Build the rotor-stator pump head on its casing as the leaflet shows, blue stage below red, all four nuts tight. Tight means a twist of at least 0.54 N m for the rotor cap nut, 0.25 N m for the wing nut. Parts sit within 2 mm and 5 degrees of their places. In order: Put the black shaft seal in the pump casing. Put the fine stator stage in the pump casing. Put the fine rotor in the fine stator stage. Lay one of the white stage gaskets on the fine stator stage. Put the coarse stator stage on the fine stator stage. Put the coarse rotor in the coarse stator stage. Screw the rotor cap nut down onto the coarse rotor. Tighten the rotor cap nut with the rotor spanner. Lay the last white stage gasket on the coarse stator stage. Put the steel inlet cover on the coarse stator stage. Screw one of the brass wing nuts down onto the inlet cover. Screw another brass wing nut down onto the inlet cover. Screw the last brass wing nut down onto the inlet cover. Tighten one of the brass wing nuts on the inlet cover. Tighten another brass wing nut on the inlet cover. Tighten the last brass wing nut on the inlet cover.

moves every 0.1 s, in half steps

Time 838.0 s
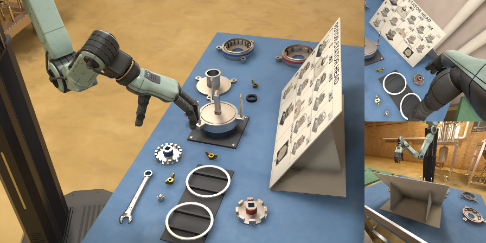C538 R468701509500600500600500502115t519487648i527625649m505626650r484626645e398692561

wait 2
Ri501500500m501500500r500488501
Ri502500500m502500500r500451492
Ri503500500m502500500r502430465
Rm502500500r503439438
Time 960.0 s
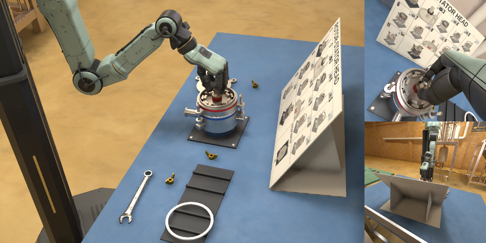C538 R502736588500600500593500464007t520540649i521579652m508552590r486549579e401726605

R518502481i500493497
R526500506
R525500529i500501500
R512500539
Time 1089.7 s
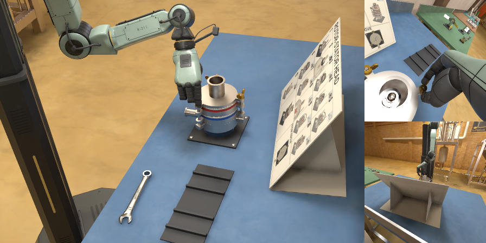C538 R489736575508600505494506400007t509537648i522574650m508552587r487549577e396691606

R497498501
hold
R500500500500500500500
hold
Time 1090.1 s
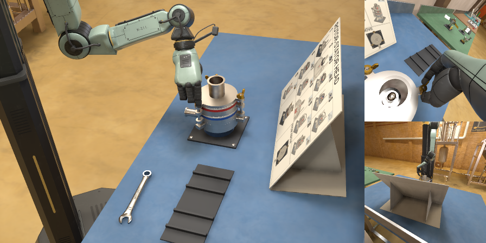C538 R489736575508600505495506400007t509537648i522574650m508553587r487549577e396691606

hold
hold
R499500502500500500500
R497500501500492500500t510500501m500500501r500500501
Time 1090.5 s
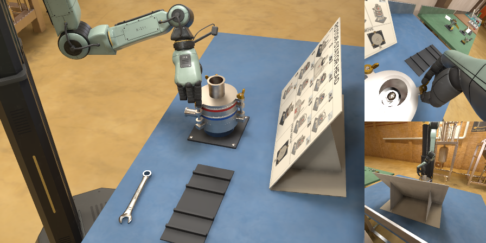C538 R489736575508600505496506400007t510537648i522574650m508553587r487549577e396691606

R495500501499480502500t510499501i499503500m500500502
R495500501498472499500t509497501i499504500m500500502r500500502
R497500501498468499500
R498500499498468499500t506497501i498504501m500500501
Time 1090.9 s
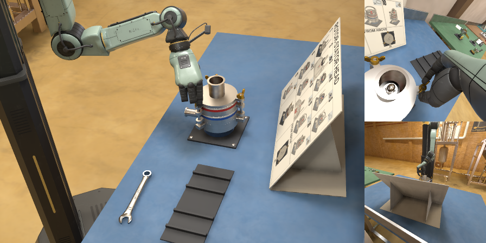C538 R488736576507600506516505401010t516535649i522576650m508553589r487549579e390691606

R500500500498468496500t505498500
R500500500498468496500t504498500i498502500
R500498500497468498500i500500499
R500500500497466498500t502500500
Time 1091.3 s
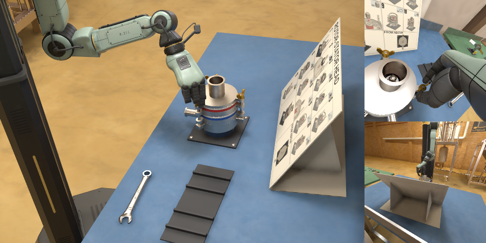C538 R488736576507600506541503409014t521533649i520579650m508553590r487549579e383691607

R500496500498468496500t499501500
R498472499499482497500t498501500i500500501
R500450500500490500500
R503450502499482502500
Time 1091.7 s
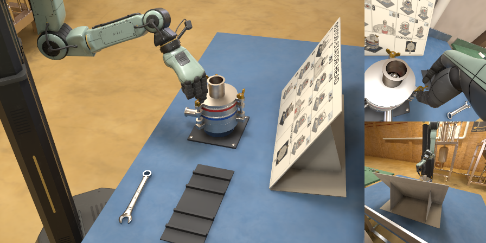C538 R488730576507600506556501417013t520534649i521579650m508553590r487549579e380691608

R504460505499470502500
R504466509501464503500
R505466515500464504500
R508468518498464503500
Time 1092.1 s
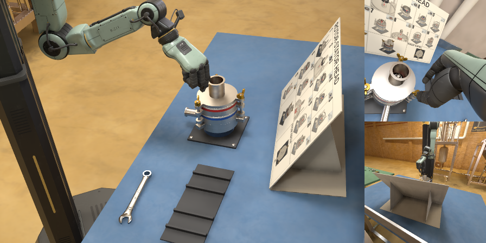C538 R489722578503600506575502434012t520534649i521578651m508553590r487549579e381691608

R510472522499464502500
R513476526499464502500
R512480528498462503500
R512484530498462503500
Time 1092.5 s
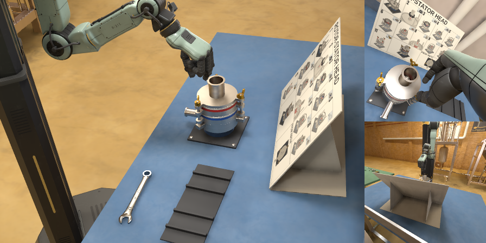C538 R491716583499600504591503458012t520534649i521578651m508553590r487549579e385691607

R513488533499464502500
R515492534497464501500
R515494534497464501500
R514496536499464502500
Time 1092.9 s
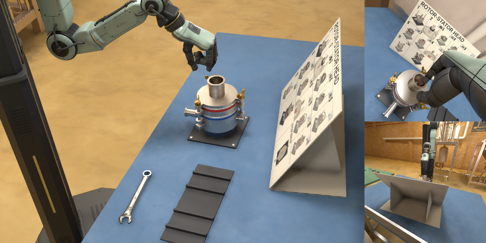C538 R494714591497600501599503485012t520534649i521578651m508553590r487549579e388691606

R512500535499464502500
R513504533497462501500
R513508533497462501500
R513512533500464500500
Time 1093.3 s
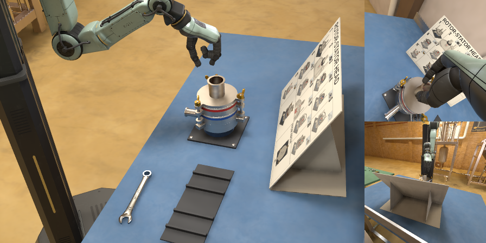C538 R497715598496600498599504514012t520534649i521578651m508553590r487549579e393691606

R513516533498464499500
R511518529497464501500
R510522527497464501500
R509526524498464499500
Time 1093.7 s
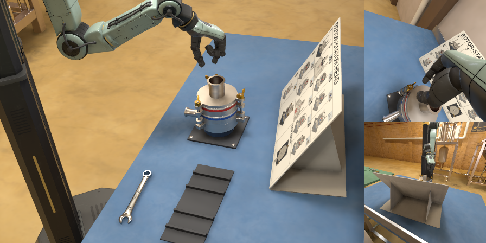C538 R499719605497600494591505541012t520534649i521578651m508553590r487549579e397691605

R507530520498464499500
R504532514498464499500
R502532508498466499500
R501526505499474497500
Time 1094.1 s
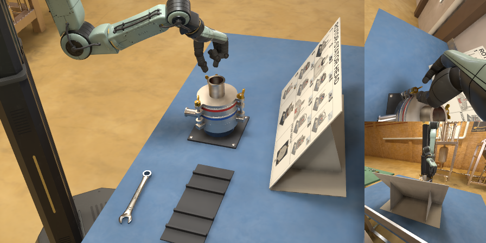C538 R501726608499600492576506564012t520534649i521578651m508553590r487549579e400691604

R501518503499482497500
R500508500500490500500
R500502500
R500500500500500500500
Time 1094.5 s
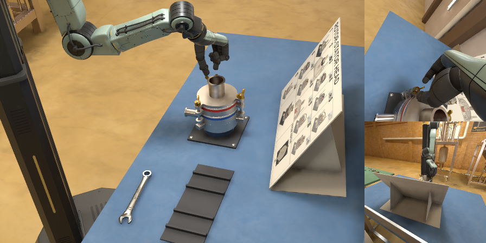C538 R501729609501600492570505571012t520534649i521578651m508553590r487549579e401691604

hold
R499502502t500502500i500497500
R499510502500494500500i500496499
R500518500500488500500t500509498i501489497m500500497r500500498
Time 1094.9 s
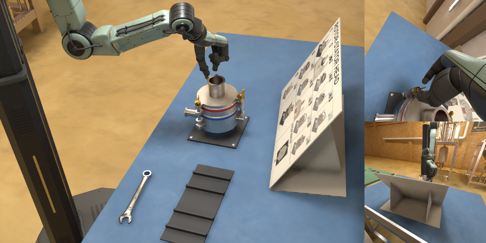C538 R501730609501600491568505573009t520536649i521575650m508553590r487549579e401691604

R501522498499490502500t499500500i500499500m499500500r500499500
R500522500t499500500m500500501
R500520500t500497501i499505501r500500501
R499518502
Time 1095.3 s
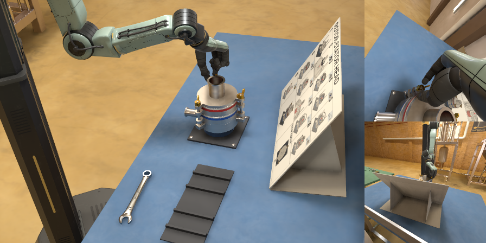C538 R501735609501600491566506575008t519537649i521575650m508553590r487548579e401691604

R500510500
R498504499
hold
R500500500
R500500500499502497500
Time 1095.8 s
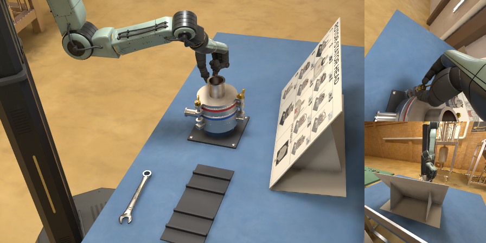C538 R501736609501600491566506575009t519536649i521575650m508553590r487549579e401691604

R500500500499514497500
R500500500501528498500
R500498500500536496500
R499498502500536496500
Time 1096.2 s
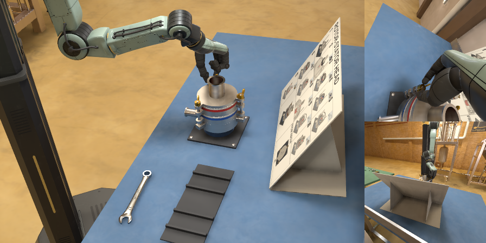C538 R501736608501600491578505562009t519536649i521575650m508553590r487549579e396691605

R499500502500536496500
R499500502499536497500
R500500500499536497500t502501500
R500500500500536496500
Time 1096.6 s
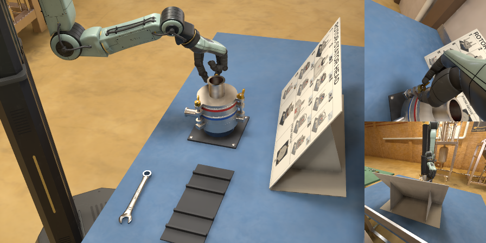C538 R501736609501600491592503538010t515535649i521576650m508553590r487549579e390691606

R500500500500536496500t506502500
R500500500500536496500
R500500500500536496500t508503500
R500500500500538496500i499500500
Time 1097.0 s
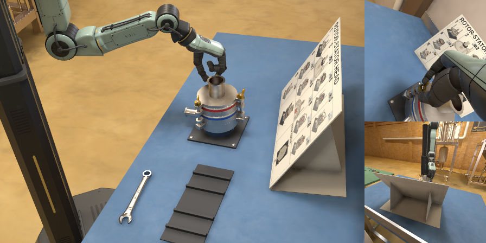C538 R501736609501600491599500512010t515535649i521576650m508553590r487549579e385691607

R500500500499538497500t509504499
R500500500499536497500t510505499
R500500500500536496500t511505499i499499500
R501500498500536496500t512506499
